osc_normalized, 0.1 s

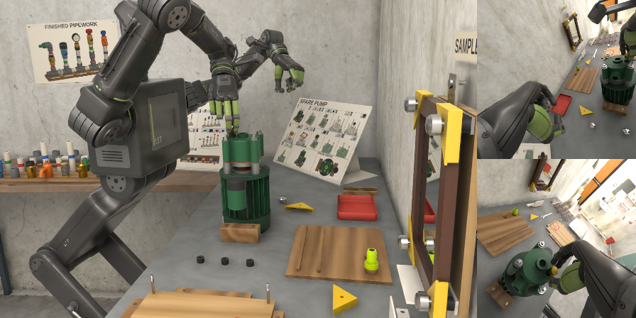R 300 1 286, 0 0 -100, 41 -91 0, 24, tips 15 28 124, 24 66 125, 6 66 125, -10 41 66, -22 40 58. L 371 297 338, 0 -26 -97, -82 55 -15, 8, tips 18 -30 106, 18 -64 108, 6 -44 74, -10 -40 66, -22 -39 60. Base. Camera 724 -1034 487, -36 90 -25, 93 36 -5

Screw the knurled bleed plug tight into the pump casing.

[0.005, -0.001, -0.003, -0.001, 0.001, 0.167, 0.50, 0.000, 0.000, 0.000, 0.000, 0.000, 0.000, 0.000, 0.000, 0.000, 0.000, 0.000, 0.000, 0.000, 0.000, 0.000, 0.000, 0.000, 0.000, 0.000, 0.000, 0.000, 0.82, 0.000, 0.000, 0.000, 0.000, 0.000, 0.000, 0.000, 0.000, 0.000, 0.000, 0.000, 0.000, 0.000, 0.000, 0.000, 0.000, 0.000, 0.000]
